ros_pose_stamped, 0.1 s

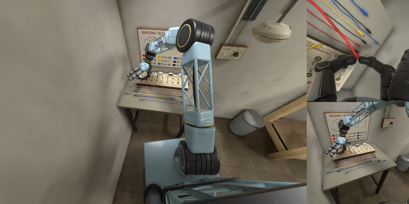R 776 219 116, -18 37 -91, -28 87 41, 3, tips 0 -15 157, 30 126 155, 0 11 160, -30 126 155. Base. Camera 13 194 787, 58 -7 -81, -12 -99 0
pose: {position: {x: 0.7764, y: 0.2188, z: 0.1162}, orientation: {x: 0.159, y: -0.965, z: -0.200, w: 0.061}}
gripper: {position: 0.0031}
thumb: {thumb_x: 0.0000, thumb_y: -0.0154, thumb_z: 0.1575}
index: {index_x: 0.0303, index_y: 0.1265, index_z: 0.1553}
middle: {middle_x: 0.0000, middle_y: 0.0110, middle_z: 0.1600}
ring: {ring_x: -0.0303, ring_y: 0.1258, ring_z: 0.1555}
base: {forward: 0.0000, left: 0.0000, turn_left: 0.000}

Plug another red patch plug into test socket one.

pose: {position: {x: 0.7807, y: 0.2253, z: 0.1322}, orientation: {x: 0.323, y: -0.919, z: -0.189, w: 0.122}}
gripper: {position: 0.0000}
thumb: {thumb_x: 0.0000, thumb_y: -0.0028, thumb_z: 0.1494}
index: {index_x: 0.0303, index_y: 0.1265, index_z: 0.1554}
middle: {middle_x: 0.0000, middle_y: -0.0095, middle_z: 0.1456}
ring: {ring_x: -0.0303, ring_y: 0.1261, ring_z: 0.1552}
